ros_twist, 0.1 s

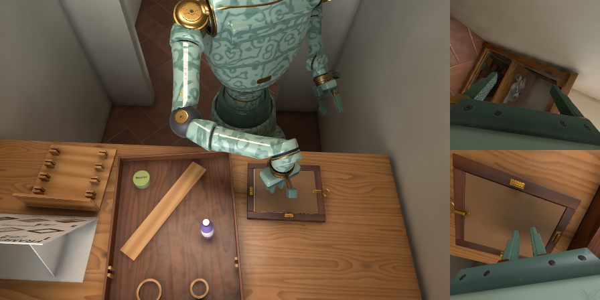R 565 -160 854, 2 1 -100, 9 -100 -1, 22. L 295 265 704, 82 2 -57, 57 2 82, 110. Base. Camera 896 -466 1800, -47 19 -86, 39 92 -1

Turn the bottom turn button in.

right_twist: {linear: {x: -0.085, y: -0.174, z: -0.014}, angular: {x: 0.02, y: -0.01, z: -1.37}}
right_gripper: {position: 0.022}
left_twist: {linear: {x: 0.000, y: 0.000, z: 0.000}, angular: {x: 0.00, y: 0.00, z: 0.00}}
left_gripper: {position: 0.110}
cmd_vel: {linear: {x: 0.000, y: 0.000}, angular: {z: 0.00}}
